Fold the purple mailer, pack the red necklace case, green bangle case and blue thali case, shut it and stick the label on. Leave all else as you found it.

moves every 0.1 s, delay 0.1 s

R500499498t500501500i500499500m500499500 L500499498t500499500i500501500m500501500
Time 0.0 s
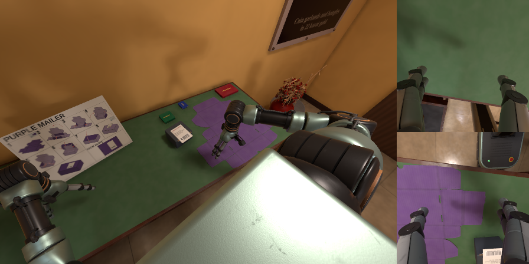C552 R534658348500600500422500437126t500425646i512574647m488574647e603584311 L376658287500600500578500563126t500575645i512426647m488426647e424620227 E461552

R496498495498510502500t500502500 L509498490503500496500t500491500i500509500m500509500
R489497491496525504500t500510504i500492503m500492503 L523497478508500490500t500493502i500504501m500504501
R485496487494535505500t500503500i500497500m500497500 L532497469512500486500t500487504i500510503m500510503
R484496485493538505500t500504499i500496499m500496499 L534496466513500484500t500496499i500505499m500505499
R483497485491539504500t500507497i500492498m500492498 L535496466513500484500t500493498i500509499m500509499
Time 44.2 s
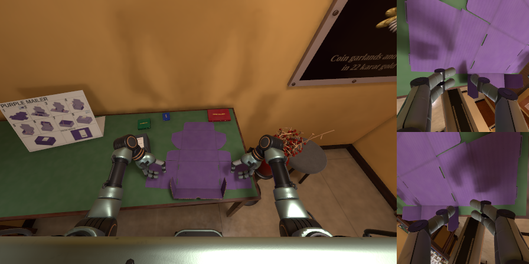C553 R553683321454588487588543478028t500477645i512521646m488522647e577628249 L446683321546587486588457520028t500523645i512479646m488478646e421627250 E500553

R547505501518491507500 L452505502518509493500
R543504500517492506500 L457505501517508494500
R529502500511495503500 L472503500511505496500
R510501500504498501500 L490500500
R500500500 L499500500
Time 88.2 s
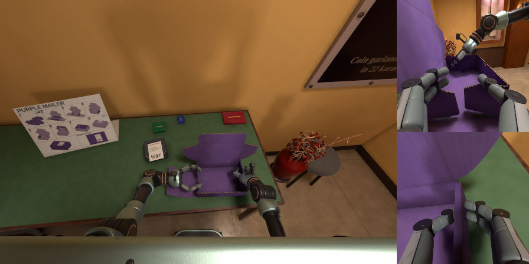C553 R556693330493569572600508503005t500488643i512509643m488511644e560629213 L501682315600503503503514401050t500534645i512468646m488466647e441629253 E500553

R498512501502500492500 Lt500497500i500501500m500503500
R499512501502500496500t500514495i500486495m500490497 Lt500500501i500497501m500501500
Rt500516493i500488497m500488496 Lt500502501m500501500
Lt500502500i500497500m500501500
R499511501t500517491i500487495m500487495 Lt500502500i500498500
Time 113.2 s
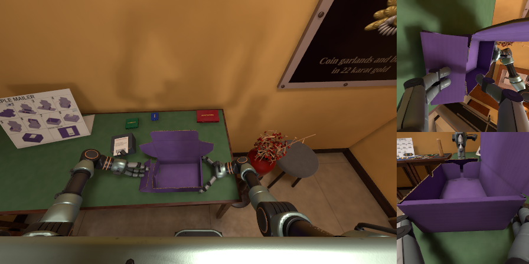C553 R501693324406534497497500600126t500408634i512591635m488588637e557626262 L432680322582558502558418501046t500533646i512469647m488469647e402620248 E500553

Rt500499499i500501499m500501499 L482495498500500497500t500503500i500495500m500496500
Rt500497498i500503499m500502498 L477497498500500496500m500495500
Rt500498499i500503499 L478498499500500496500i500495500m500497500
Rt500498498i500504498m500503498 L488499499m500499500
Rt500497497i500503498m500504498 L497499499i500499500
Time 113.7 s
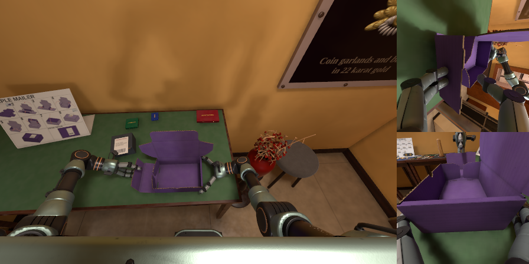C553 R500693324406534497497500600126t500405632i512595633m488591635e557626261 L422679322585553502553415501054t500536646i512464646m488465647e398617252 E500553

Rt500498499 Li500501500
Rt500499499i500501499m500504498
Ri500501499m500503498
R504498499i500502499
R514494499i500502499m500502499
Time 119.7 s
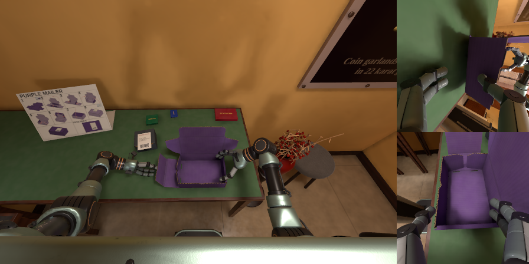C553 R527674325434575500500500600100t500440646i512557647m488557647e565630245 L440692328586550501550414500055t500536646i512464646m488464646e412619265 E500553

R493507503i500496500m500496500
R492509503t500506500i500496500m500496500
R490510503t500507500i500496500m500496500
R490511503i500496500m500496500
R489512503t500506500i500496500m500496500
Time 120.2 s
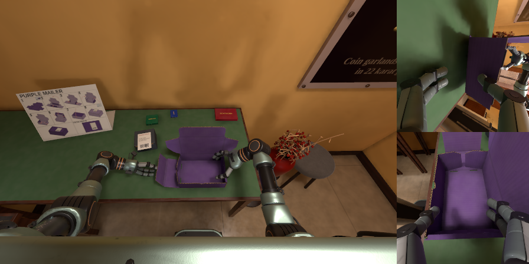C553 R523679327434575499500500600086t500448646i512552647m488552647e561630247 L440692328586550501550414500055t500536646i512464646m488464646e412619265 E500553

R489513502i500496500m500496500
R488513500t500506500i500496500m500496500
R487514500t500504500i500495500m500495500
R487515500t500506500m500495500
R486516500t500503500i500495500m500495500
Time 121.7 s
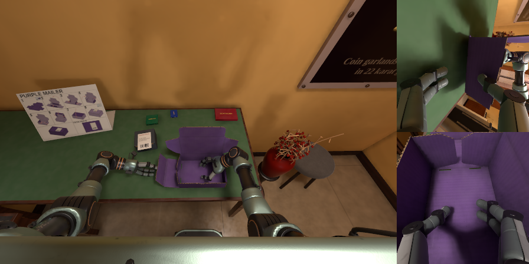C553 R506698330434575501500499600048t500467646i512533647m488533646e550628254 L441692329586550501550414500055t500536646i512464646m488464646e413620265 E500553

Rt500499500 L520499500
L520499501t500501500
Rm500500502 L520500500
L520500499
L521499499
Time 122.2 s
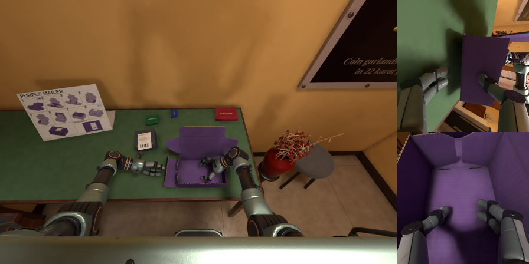C553 R506698330434575501500498600049t500466646i512533647m488532646e549628254 L451692329586550501550414500056t500537646i512464646m488464646e417623261 E500553

L519499500
L512499500
L505500500t500501499
hold
Rm500501502
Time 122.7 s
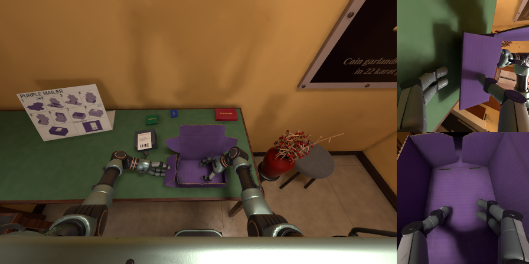C553 R506698330434575502500498600049t500466646i512533647m488533646e549628254 L456692329587550501550413500056t500537645i512464646m488464646e419624260 E500553

hold
Lt500500501
L503498499
L506496499500500499500
L509495500500500498500
Rm500502501 L510494500500500497500
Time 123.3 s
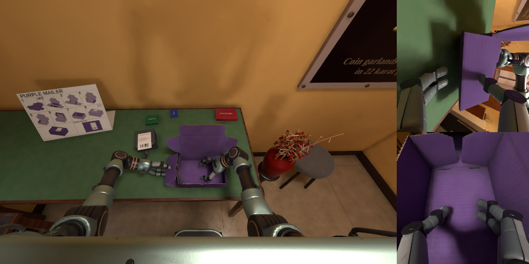C553 R507698330434575502500498600049t500466646i512533647m488532647e549628254 L458691329587549501549413500056t500537645i512464646m488464646e420624260 E500553

L509493500
L507492500500500498500
Rm500503501 L507491500501499499500
L507490501502496500500
L507489503504492502500t500501500i500499500m500499500
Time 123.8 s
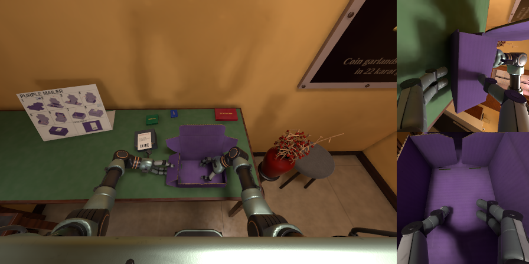C553 R506698330434575502500498600049t500466646i512533647m488533646e549628254 L461687329589546502546411500056t500537645i512464646m488464646e421625258 E500553

L507489504506489505500t500502500
L506490503506490505500
L504494501
Rm500502502 L502498501
hold
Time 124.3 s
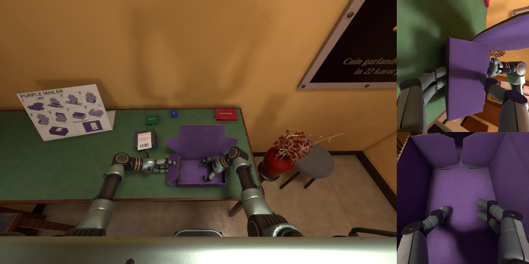C553 R506698330434575501500498600050t500466646i512533647m488533646e549628254 L464683331585550518551414500059t500539645i512463646m488462647e421628246 E500553

hold
hold
L507499502503496503500t500499500
L514499506505492506500
L517499507506490507500t500496500i500503500m500503500
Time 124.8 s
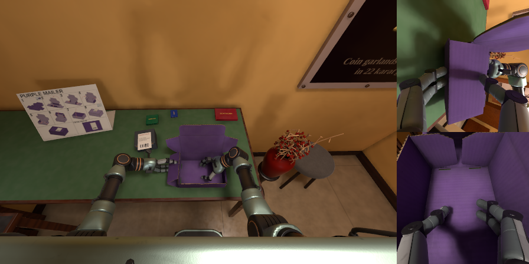C553 R507698330434575502500498600049t500466646i512533647m488533647e549628254 L466683332581553524554416500059t500539645i512463646m488462647e424629242 E500553

L517499507507490506500t500491499i500507499m500507499
Rm500503501 L515500506508493505500t500487498i500510499m500510499
L514502506509496505500t500495499i500504500m500506500
L513503506509498504500t500496500i500504500m500507500
L512503505509498504500t500498500i500503500m500507500
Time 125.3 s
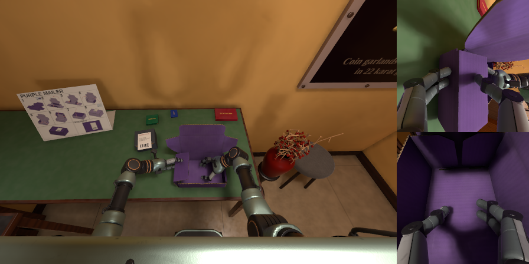C553 R506698330434575502500498600050t500466646i512533647m488533646e549628254 L473684336573555541563422494045t500530644i512470646m488467646e432631236 E500553

L508503504509499505500t500496500m500506500
L504504503508499506500t500497500
L503505502508499507500
L503505502508499508500
L503507501509498511500t500496500i500503500m500505500
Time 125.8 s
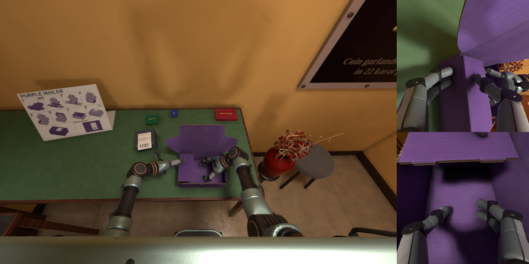C553 R506698330434575502500498600050t500466646i512533647m488534646e549628254 L475685338565557551571432484040t500529645i512473646m488471646e437631232 E500553

L503509500510497513500
L503510499508498512500t500495500i500503500
L503509499504499509500t500496499i500502500m500503500
L502508499502499508500t500495499i500503500m500504500
L501508499502500508500t500494499i500504500m500505500
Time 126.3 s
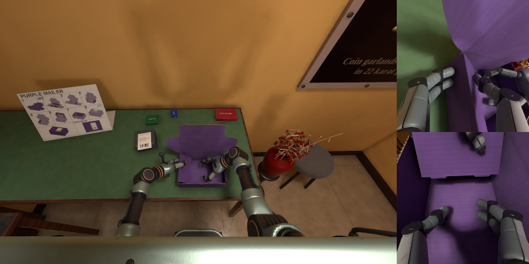C553 R506698330434575501500498600050t500466646i512533647m488534646e549628254 L476688338552561560583449479032t500525644i512477646m488475646e444631227 E500553

Rm500502502 L501510499503501510500t500494499i500504499m500505499
L500512498502502511500t500493498i500504499m500505499
L500509498501501507500t500492498i500505499m500506499
Lt500492498i500505499m500506499
Rm500502501 Lt500492498i500505499m500506499
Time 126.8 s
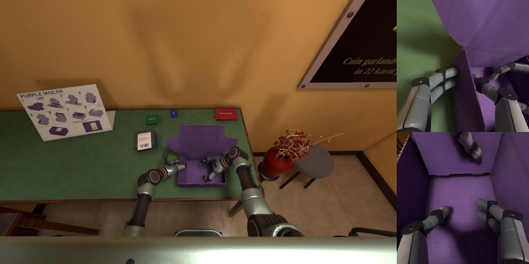C553 R506698330434575501500498600050t500466646i512533647m488533647e549628254 L475691338545564562589461477022t500520644i512482645m488480645e448631226 E500553

Lt500492498i500505499m500507499
Lt500491498i500506499
Lt500490497i500507498m500508498
Lt500493498i500505499m500506499
Lt500496499i500502499m500504499
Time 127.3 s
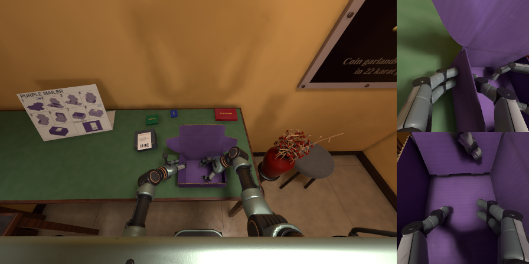C553 R506698330434575502500498600050t500466646i512533647m488533647e549628254 L475691338545564562589461477021t500519644i512483645m488480646e448631226 E500553

R501504497 L501502499t500499500i500501500m500502500
R503499497 L502500500i500499500m500501500
R507494497 L503498500500500500500t500500501m500500501
R510488499 Li500499500
R513482499m500499499 Lt500500501
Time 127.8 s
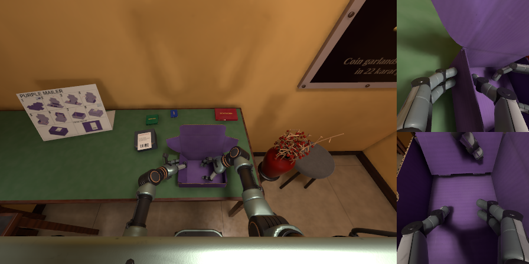C553 R509695329434576500500500600051t500466646i512533647m488535648e550628252 L476691338544564562589461477025t500522645i512481646m488478647e449630225 E500553

R518477498m500498499
R522474498 Lt500500499m500501499
R525471497 Li500500501
R528468496 Lt500499499i500499501
R529467495
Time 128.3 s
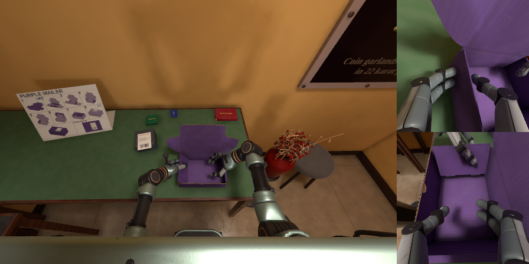C553 R521681328435576500500500600050t500466646i512533647m488533647e559630248 L476691338545564562589461477027t500523645i512480646m488478647e449630225 E500553

R525471495 Lt500496499i500502499m500502499
R513483497 Lt500495499i500503499m500503499
hold
hold
R500500499 Lm500503500
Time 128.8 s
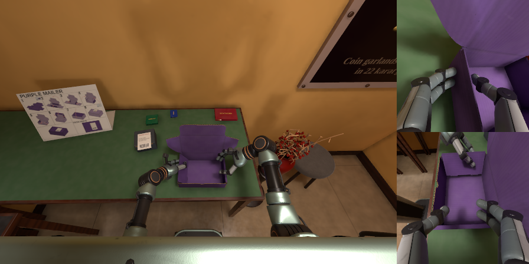C553 R527673327434575500500500600050t500466646i512533647m488533647e565630247 L476691338545565562589461477025t500522645i512480646m488478646e448630225 E500553

Lt500498500i500501500m500502500
Lt500499500m500501500
R499500499 Li500499500
hold
R499500499 Lt500499500m500501500
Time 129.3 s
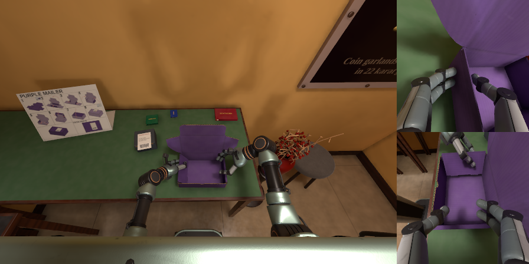C553 R527673327434575500500500600050t500466646i512533647m488533647e565630247 L476691338545564562589461477026t500522646i512480646m488478647e449630225 E500553

hold
hold
hold
Lt500499499m500501500
L499500499
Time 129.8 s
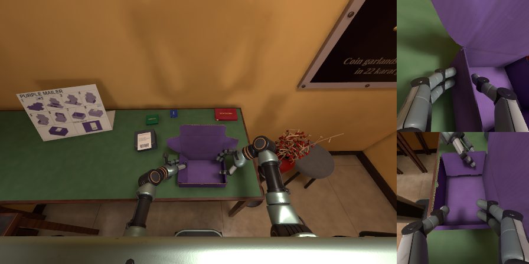C553 R527673327434575500500500600050t500466646i512533647m488533647e565630247 L476691338545564562589461477027t500523646i512480646m488478647e449630225 E500553

L498500499 B500498500
L496499499 B500496500
L494499499t500495499i500502500m500502500 B501494500
L493500498 B501493500
L491500498 B501491500
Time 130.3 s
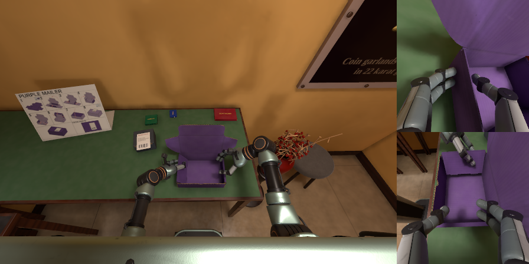C553 R527673327434575500500500600050t500466646i512533647m488533647e565630247 L474691338545565562589461477026t500523645i512481646m488478647e446631225 E500553

L489499498t500497499 B501490500
L488499498m500502499 B501488500
L487500498m500501499 B501487500
L486499498t500498500i500499500 B501486500
L486499498t500499500 B501485499
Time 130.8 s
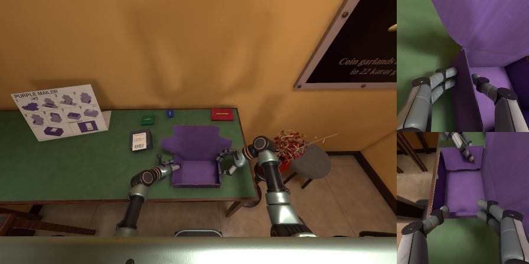C553 R527673327434575500500500600050t500466646i512533647m488533647e564630247 L468691337545564562589461477026t500523645i512481646m488478646e441631224 E500553

L485500498m500501500 B501484499
L484500498m500501500 B501484500
L484500497i500501500 B502484500
L483500497 B502484500
L484500498t500498499m500502500 B501484500
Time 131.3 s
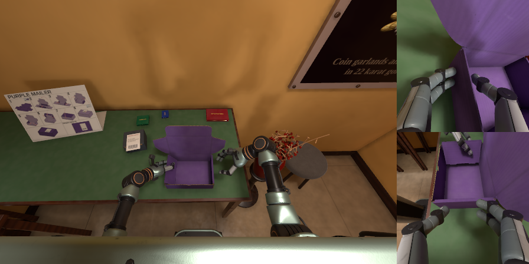C553 R527673327434575500500500600050t500466646i512533647m488533647e565630247 L458691336545564562589461477027t500523646i512480646m488477647e432630224 E500553

L484500498 B501484500
L485499497m500501500 B501484499
L487500498 B501486499
L487500498t500497500 B501487500
L487499498m500502500 B502488500
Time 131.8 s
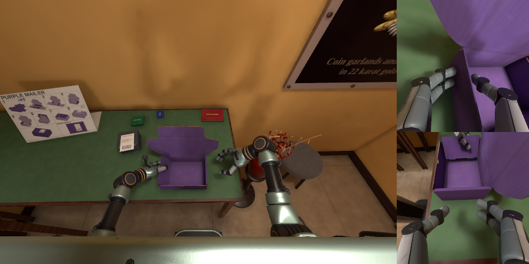C553 R527673327434575500500500600050t500466646i512533647m488533647e564630247 L451691336545565562589461477027t500523645i512480646m488478647e425630223 E500553

L490500499t500497499m500502499 B501490500
L491500499 B501491500
L492499499 B501492500
L494499499t500499500m500501500 B501494500
L496499500t500498500 B500496500
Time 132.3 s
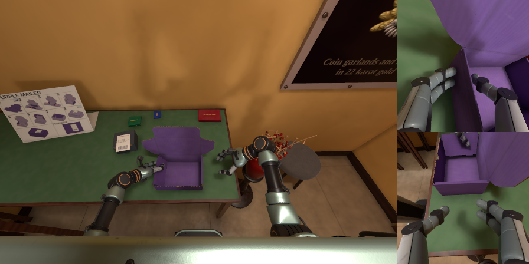C553 R527673327434575500500500600050t500466646i512533647m488533647e565630247 L446691335545565562589461477026t500522645i512480646m488478646e421628223 E500553

Lm500502500
L499499499t500497499
hold
Lt500498500
Lt500499500m500501500
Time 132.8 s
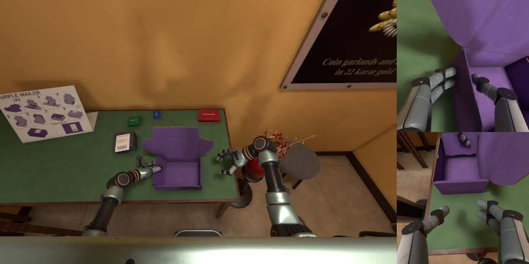C553 R527673327434575500500500600050t500466646i512533647m488533647e565630247 L445691335545564562589461477027t500523646i512480646m488478647e421628223 E500553

hold
hold
L500502500500494500500
L500505501499489501500t500497499m500502500
L501506500500489505500t500492498i500504499m500505499
L501506500501491509500t500486495i500509497m500511497
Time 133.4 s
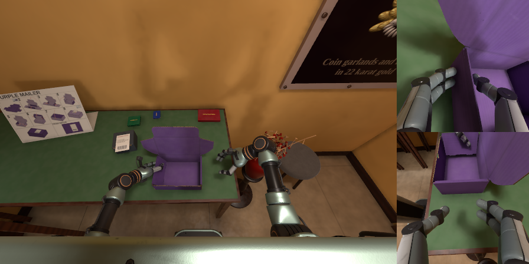C553 R527673327434575500500500600050t500466646i512533647m488533647e565630247 L445692336537565566591462486026t500523646i512480646m488478647e425629221 E500553

L501506500501493511500t500477490i500516494m500518493
L501507500500493511500t500472486i500519492m500523491
L500507500500495512500i500518492m500522491
L500506499500496513500t500476488i500518492m500522491
L500506499500497513500t500479490i500517493
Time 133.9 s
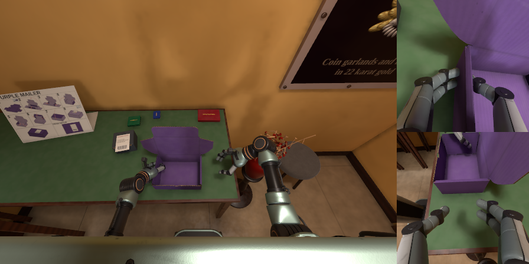C553 R527674327434575500500500600050t500466646i512533647m488533647e565630248 L445694337516569571598482496008t500513642i512489643m488486644e436630219 E500553

L501506499500497513500i500517493
L501507500502498510500i500517493
L501507501504499507500
L501507501t500483492i500518492
hold
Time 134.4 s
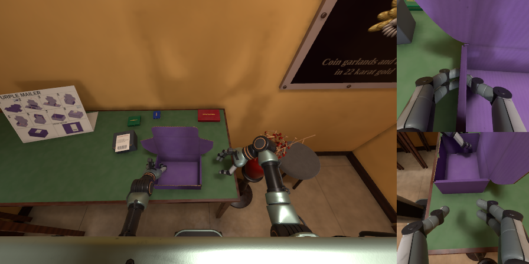C553 R527673327434575500500500600050t500466646i512533647m488533647e564630248 L444694338501567574600499499004t500509641i512489644m488488644e443630219 E500553

hold
Li500519491
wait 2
L500509502499501500500
L499512502
L499514502t500481490i500518493m500517493
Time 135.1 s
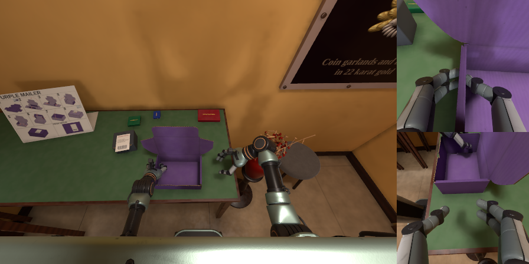C553 R527673327434575500500500600050t500466646i512533647m488533647e565630248 L444695338501566575600500499003t500509641i512489644m488489643e443630219 E500553

L499517501
L499519501
L499522501
L500522501
L500523500
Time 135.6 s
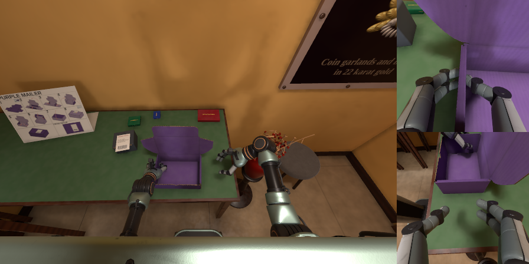C553 R527673328434575500500499600050t500466646i512533647m488533647e564630250 L444695340500566575600500499003t500508640i512489644m488489643e442630222 E500553

Lt500484492i500516493m500515494
L500523500t500486494i500514495m500513496
Lt500489496i500512496m500511497
L500523500t500491497i500510497m500510497
Lt500492498i500509498m500509498
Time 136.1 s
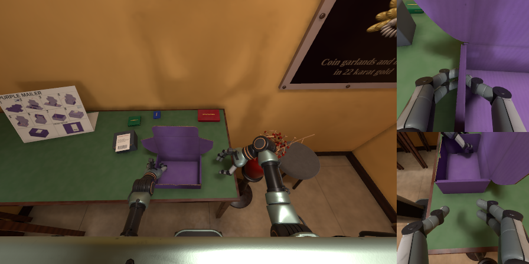C553 R527673328434575500500500600050t500466646i512533647m488533647e564630250 L444695340500566575600501499003t500509641i512488644m488488644e443630222 E500553

Lt500494498i500508498m500507498
Lt500495498i500507498m500506498
Lt500498500i500505499m500505499
Lt500500501i500503499m500503499
L500518501t500501501m500502500
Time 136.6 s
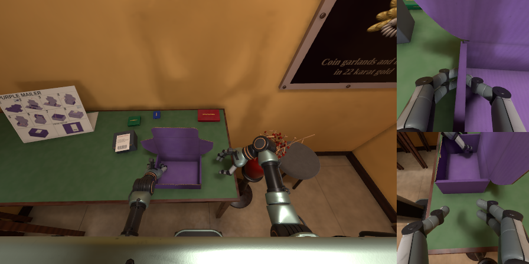C553 R527673328434575500500500600050t500466646i512533647m488533647e564630249 L444696339500568573600501499005t500509642i512487645m488487645e443630222 E500553

L500517501503501499500t500501501i500502500m500501500
Lt500502501i500501500
Rt500493500i500507500m500506500 Lt500502501m500501500
Rt500485500i500515500m500515500 Lt500500501i500503500m500502500
Rt500477500i500523500m500522500 L500515501t500499500
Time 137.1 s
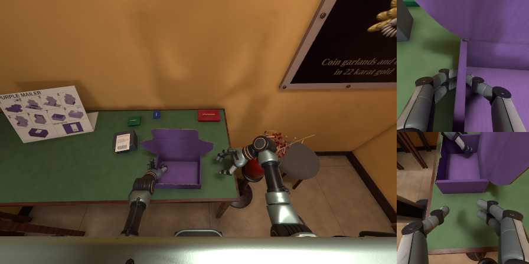C553 R527673327434575500500500600056t500463646i512536647m488536647e564630249 L444697338500570571600500499009t500512644i512487646m488486645e443630222 E500553

Rt500475500i500526500m500526500
Rt500473499i500528499m500527499 Li500504499m500503499
Rt500474496i500527495m500528495 Lt500499500
Rt500474490i500527489m500527489
Rt500474484i500528484m500528484
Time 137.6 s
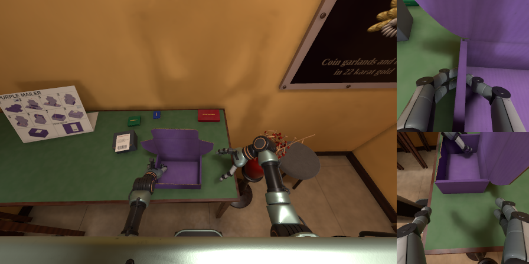C553 R527673327434575500500500600126t500427645i512572646m488572646e564630249 L444697338500570571600501499007t500511644i512487646m488487646e443630222 E500553

Rt500478483i500523485m500523485
Rt500485487 Li500503499m500503500
Rt500493493 Lt500501500i500502499m500502500
R504498500499501499500t500500499i500500499m500499500 L500513501i500501500m500501500
R519488494497504497500i500499501m500498501 L500508502t500501500m500500499
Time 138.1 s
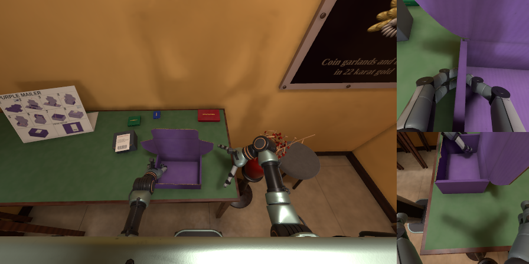C553 R527673327434575500500500600126t500398626i512601629m488602629e564630249 L444697338500570571600501499007t500511644i512487646m488487646e443630222 E500553

R533479488495506495500 L500503502i500499500m500499500
R539475484494507494500t500501501 L499497502t500502500i500498500m500497500
R539474483494508494500 L499490503t500501500i500499500m500499500
R538474483494508494500 L499479502t500502500i500498500m500498500
R539474482494508494500 L497469498501501498500t500508501i500493500m500493500
